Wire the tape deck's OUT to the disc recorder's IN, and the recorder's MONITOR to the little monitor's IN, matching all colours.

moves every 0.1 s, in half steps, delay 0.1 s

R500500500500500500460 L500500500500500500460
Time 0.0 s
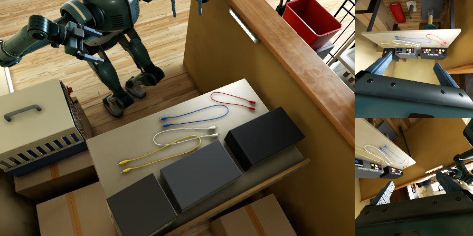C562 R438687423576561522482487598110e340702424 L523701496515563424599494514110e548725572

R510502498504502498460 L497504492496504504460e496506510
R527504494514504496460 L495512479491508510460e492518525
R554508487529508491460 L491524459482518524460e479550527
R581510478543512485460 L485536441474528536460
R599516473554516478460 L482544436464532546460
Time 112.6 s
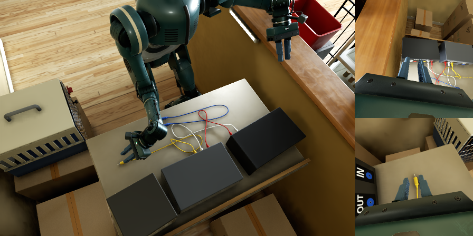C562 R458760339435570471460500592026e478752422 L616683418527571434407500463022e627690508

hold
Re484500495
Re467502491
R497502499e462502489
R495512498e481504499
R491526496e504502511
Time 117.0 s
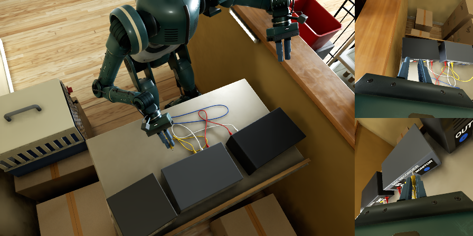C562 R514741350554564446416547472011e433746411 L616683418527571434407500463022e627689508

R599494555518476524500
R596500554511484524500
R593504554505488522500
R593506554499490519500
R593508554495492516500
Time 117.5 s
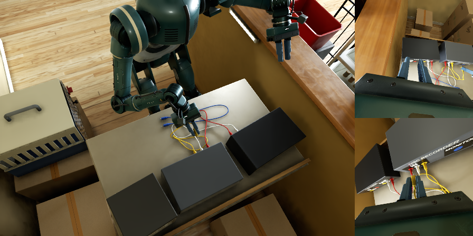C562 R539740364546580463413533462011e461744397 L616683418527571434407500463022e627689508

R592512552491494516500
R591516553488494516500
R591520553484494513500
R592526550481494511500
R591530546480494509500e567484518
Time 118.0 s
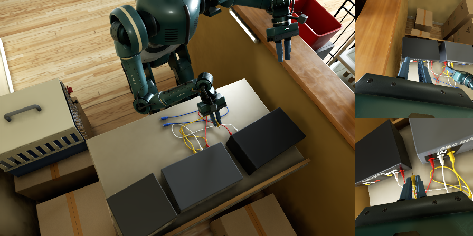C562 R564745378537582456412516455011e483741400 L616683418527571434407500463022e627689508

R592534543479494507500e563482520
R589536538477492504500
R581534531478492501500
R564526522484492500500
R543518513490494499500
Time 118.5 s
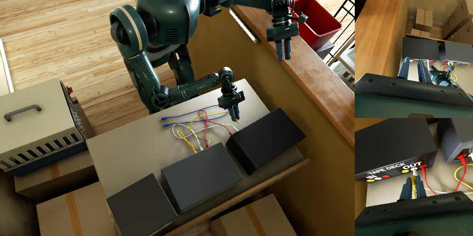C562 R587753388536573442414501448011e498737406 L616683418527571434407500463022e627689508

R522510506
hold
hold
R499500498500500500500
hold
hold
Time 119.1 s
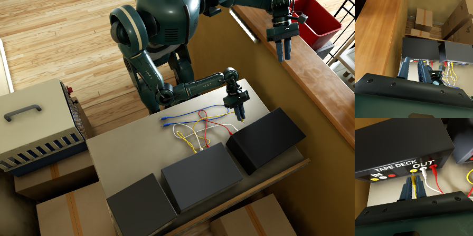C562 R591755389537571441415500447011e500737407 L616683418527571434407500463022e627689508

hold
R501512497
R503526494
R506538490
R508544489
R508538489499498498500
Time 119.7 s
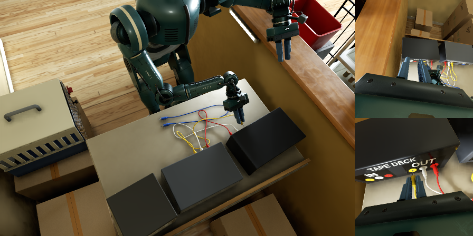C562 R592762387537571441415500447011e499738408 L616683418527571434407500463022e627689508

R508526489
R508514489
R508506486
R508500489
R504500491
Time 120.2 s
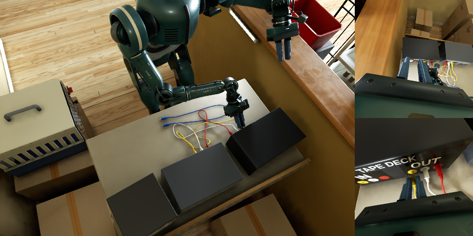C562 R594766384538571441416500446011e499737408 L616683418527571434407500463022e627689508

R503500494
hold
hold
hold
L508494493501504493478
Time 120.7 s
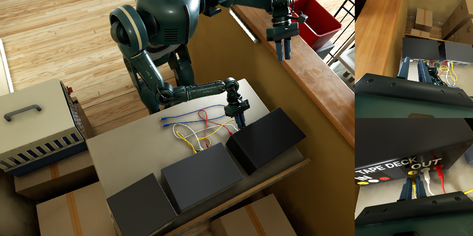C562 R594766384538571441416500446011e499737408 L616683418527571434407500463022e627689508

L517484486501508481500
L528472476502516467500
L536464466503522455500
L540460457502526446500
L540460448500526443500
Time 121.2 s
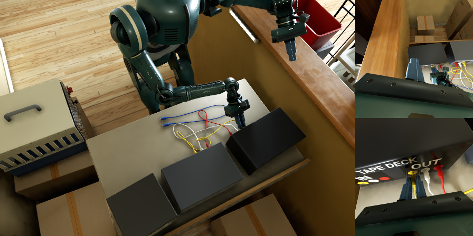C562 R594766384538571441416500446011e499737408 L623675411537562431408531477000e627687504

L542464443498522439500
L541468438498516437500
L537470434498508437500
L532472430498502437500
L524478423496494438500
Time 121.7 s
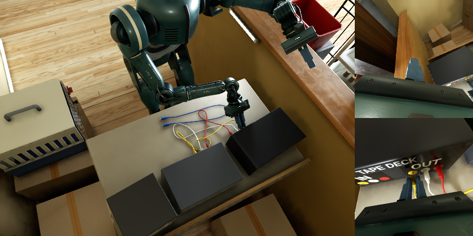C562 R594766384538571441416500446011e499737408 L633667394556535425436576487000e627686495

L515486416497486440500
L500500409498474451500
L488516408497464465500
L476536415497454486500e436504367
L469552431497450504500e419500366
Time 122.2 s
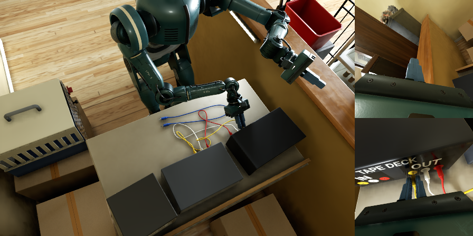C562 R594766384538571441416500446011e499737408 L633668372582509443473593476000e617688468

L460562451501450522500
L458572469502454538500
L462578480506466549500
L465584487509476557500
L472582490510488560500
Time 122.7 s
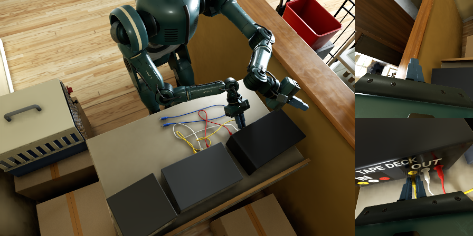C562 R594766384538571441416500446011e499737408 L623687363588541476452582467000e596689445

L475580491511498562500
L477582492510508563500
L479586491505514563500
L484588493502518561500
L489592497498522558500
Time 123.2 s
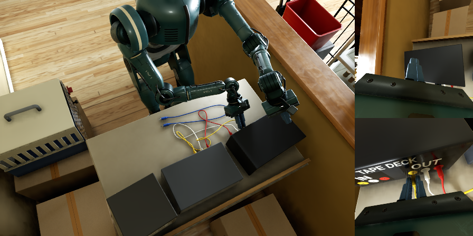C562 R594766384538571441416500446011e499737408 L617709361550583475413545478000e593693443

L495600498490528553500
L501604502481530549500
L506602506475530541500e530578563
L508594510471526530500
L506570511474518519500
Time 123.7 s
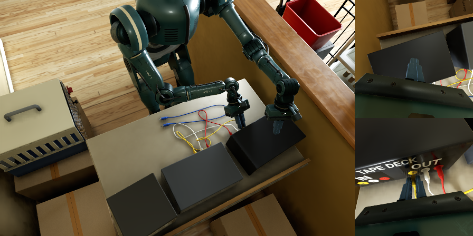C562 R594766384538571441416500446011e499737408 L618735362505588453400505499000e599712457

L504548507481512511500
L502532504
L500528500498502501500
L500530500
L498534501
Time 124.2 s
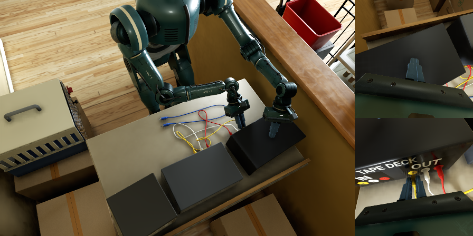C562 R594766384538571441416500446011e499737408 L618745363497584446400500505000e599719462

L499528503500500500500
L499522503
L499524503
hold
hold
R504500491
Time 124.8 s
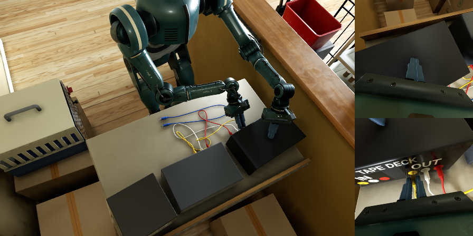C562 R594766384538571441416500446011e499737408 L618747363498583444400501505000e599720463

R507498487497502499500
R509498484495502498500e506492490
R511498483
R512498480496500497500
R512496480
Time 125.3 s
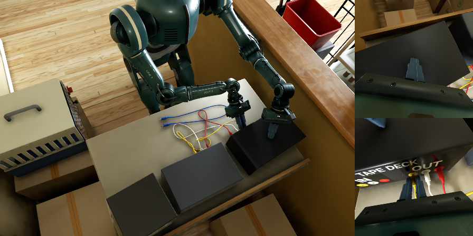C562 R595766383537571440415500447011e501736407 L618747363498583444400501505000e599721463

R512496480
hold
hold
R507498484
R509498484
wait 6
R503498494499500498500
R498500501502500499500
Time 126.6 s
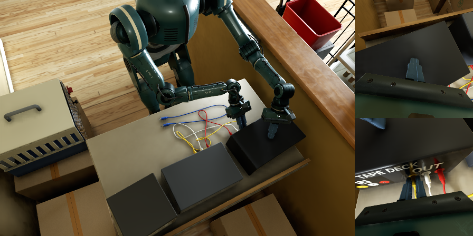C562 R596766382537571440415500447011e501736407 L618747363498583444400501505000e599721463

R497500504
hold
R497500504
R497500504501500502500
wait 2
R497500504501500502511
hold
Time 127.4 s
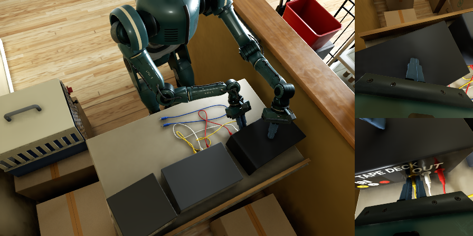C562 R596766382538571441416500446011e501736406 L618747363498583444400501505000e599721463

R497500504
hold
R500502500
R497492504 L499516503
R495478507 L499506503
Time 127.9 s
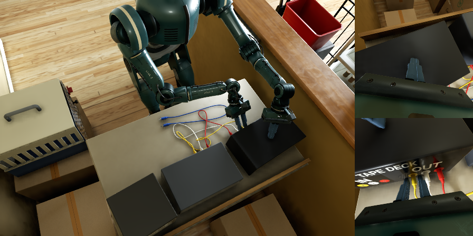C562 R595766383538571441416500446022e500736407 L618747363498583444400501505000e599720463

R496458509 L498492501
R496440509 L500474500
R497438506 L502458499
R498452501 L502458499
R500474500 L502468499
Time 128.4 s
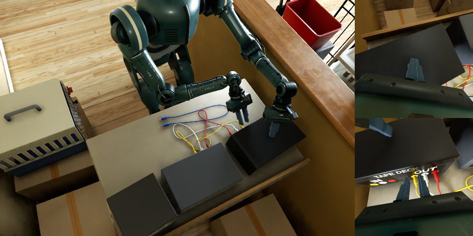C562 R594753385538571441416500446022e502734405 L618741363498584446400500505000e600717462

L502476499
L500488500
hold
hold
R486502496499500498500
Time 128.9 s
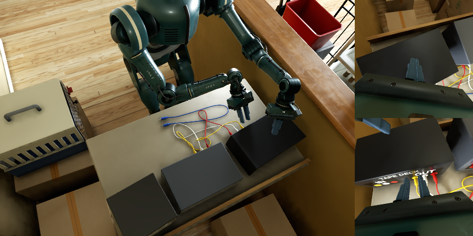C562 R594751385538571441416500446022e502734405 L618737363497584446400500505000e601716461

R470502491498498496500
R446500482497498495500e444520474
R426498474495502496500e430522468
R413496463495506496500
R411494458496508497500
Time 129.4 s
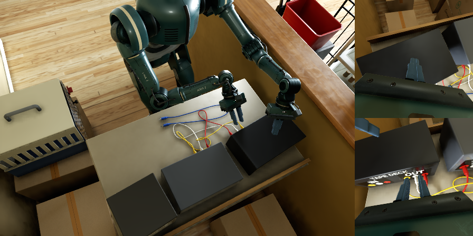C562 R581751381540569439416502446022e488739399 L618737363497584446400500505000e601716461

R409488454497512499500
R408488453497514499500
R409488452496514500500e429502475
R412488452496512500500e429498475
R413488454496512500500e429496480
